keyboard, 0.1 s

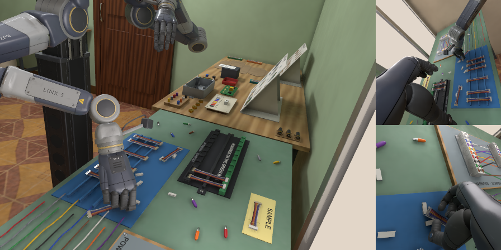R -101 482 507, -2 100 10, 50 9 -86, 8, tips 17 30 106, 18 64 108, 6 43 74, -10 40 66, -22 39 60. L -80 172 933, 1 97 -26, -6 26 96, 96, tips 15 12 123, 21 -106 124, 4 -106 125, -13 -107 122, -28 -104 102. Base. Camera 490, 5 44 90, 99 -12 0

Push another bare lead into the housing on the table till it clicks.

R> f2 x1
